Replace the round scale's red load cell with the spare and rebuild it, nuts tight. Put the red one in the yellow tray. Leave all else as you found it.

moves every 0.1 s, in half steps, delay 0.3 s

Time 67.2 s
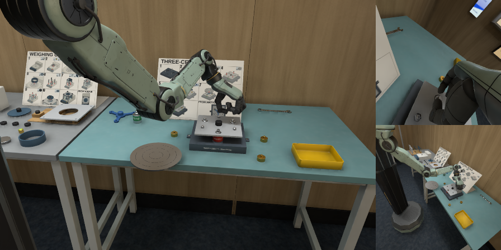C527 R542620517501600501597499474007t523538628i524575630m508553589r487548579e476578441

hold
hold
hold
R503516507
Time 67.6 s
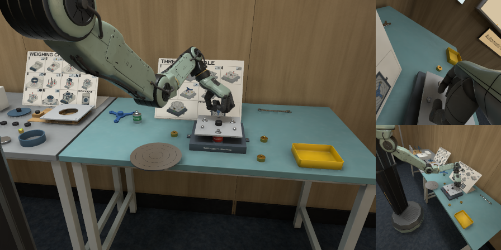C527 R533620521501600500590500457007t523538628i524575630m508552589r487548580e472571449

R504532511
R504534509
R501526502t500501500i500499500
R495514487t500502500i500498500
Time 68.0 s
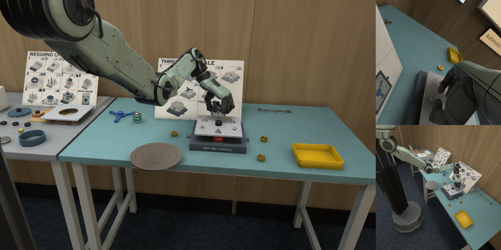C527 R533622522500600500591500458007t523538628i524575630m508552589r487548580e472570450

R490504478t500501500i500499500
R484498493t500502499i500498499r500500499
R484500515t500499500i500501500r500500501
R496500529i500501500r500500501
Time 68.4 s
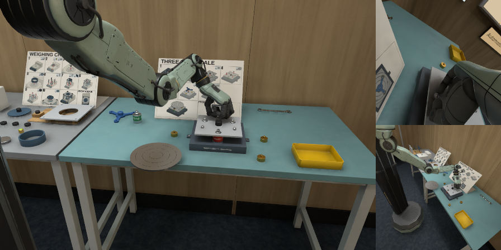C527 R533627521500600500591500458005t523539628i524574630m508552589r487548580e472570450

R511500528r500500501
R521500522t500500501i501496500
R527502509i501496499
R525500493
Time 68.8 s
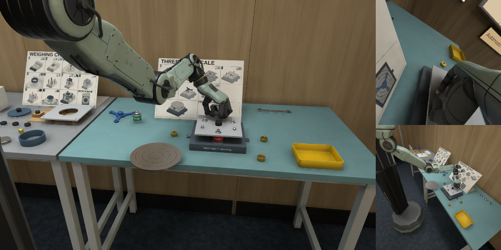C527 R531627522500600500590500457007t523539628i523577631m508552589r487548580e471569451

R517498478
R504500471
R492502469t498502499
R481504473t494504498i499501500
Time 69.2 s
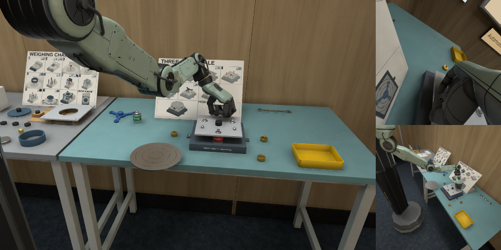C527 R536627524500600500591500458006t523538629i524574630m508552589r487548580e475564454

R476502483
R478500504t498503498
R483500522t500501500
R494502530t501499500
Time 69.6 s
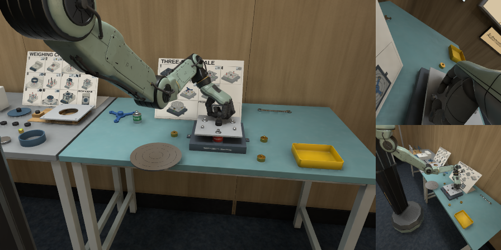C527 R533627519500600500591500458006t522538629i524574630m508552589r487548580e473571449

R508500527
R519498521i500497500
R527502509
R525500492
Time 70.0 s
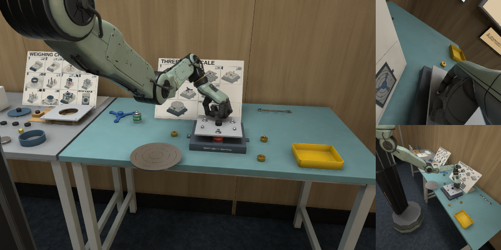C527 R531627523500600500590500457006t522539628i523577631m508552589r487548580e472569451

R517498478
R504500471
R494502468
R483504472t495505499
